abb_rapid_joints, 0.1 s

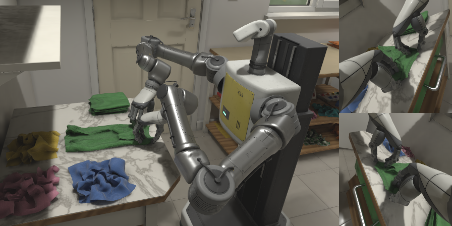R joints 73 70 -56 132 -111 63 -131, 478 -108 820, 9 7 -99, 80 59 11, 27, tips 15 31 133, 25 73 135, 6 75 135, -11 73 131. L joints 69 45 -44 127 -122 86 -129, 485 9 822, 9 -6 -99, -81 58 -11, 26, tips 15 -31 133, 25 -73 135, 6 -75 135, -12 -73 132. Torso joints 478. Base. Camera 730 913 1457, -29 -82 -49, -95 31 5
T_ROB_R: MoveAbsJ [73.4,70.1,-56.5,132.4,-111.4,63.5,-131.4], vmax, fine, tool0;
T_ROB_R: g_MoveTo 27.3;
T_ROB_R: Set_thumb [15.4,30.9,133.3];
T_ROB_R: Set_index [24.6,73.4,134.7];
T_ROB_R: Set_middle [6.5,75.4,134.6];
T_ROB_R: Set_ring [-11.1,72.7,131.4];
T_ROB_L: MoveAbsJ [68.6,44.6,-44.4,127.3,-121.7,85.9,-128.5], vmax, fine, tool0;
T_ROB_L: g_MoveTo 26.4;
T_ROB_L: Set_thumb [15.5,-31.4,133.4];
T_ROB_L: Set_index [24.8,-73.4,134.9];
T_ROB_L: Set_middle [6.5,-74.7,134.9];
T_ROB_L: Set_ring [-11.5,-72.7,131.6];
Set_torso [478.0];
Set_base [0.0,0.0,0.0];

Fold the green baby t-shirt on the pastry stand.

T_ROB_R: MoveAbsJ [73.3,69.9,-56.6,132.3,-111.7,63.4,-131.3], vmax, fine, tool0;
T_ROB_R: g_MoveTo 24.9;
T_ROB_R: Set_thumb [14.9,30.5,133.9];
T_ROB_R: Set_index [24.9,71.2,135.0];
T_ROB_R: Set_middle [6.5,72.1,135.0];
T_ROB_R: Set_ring [-11.1,71.0,131.4];
T_ROB_L: MoveAbsJ [68.5,44.6,-44.5,127.1,-121.8,85.8,-128.6], vmax, fine, tool0;
T_ROB_L: g_MoveTo 17.2;
T_ROB_L: Set_thumb [15.5,-40.4,131.4];
T_ROB_L: Set_index [23.8,-67.4,133.9];
T_ROB_L: Set_middle [6.5,-70.7,133.9];
T_ROB_L: Set_ring [-11.5,-68.7,131.6];
